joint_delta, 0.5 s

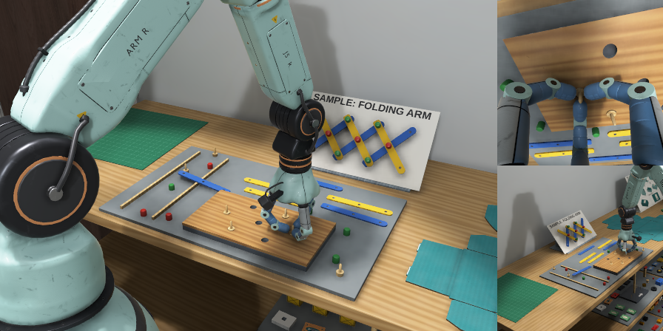R joints 19 36 115 6 23 -74, 406 -146 32, 0 0 -100, 64 76 0, 12, tips 0 -14 132, 12 7 132, -12 7 132. Torso joints 292. Base. Camera -335 -472 618, 76 44 -47, 49 -87 -1

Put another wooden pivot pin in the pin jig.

R513468505498527490501t500500501i500501500m500500500 B500500500
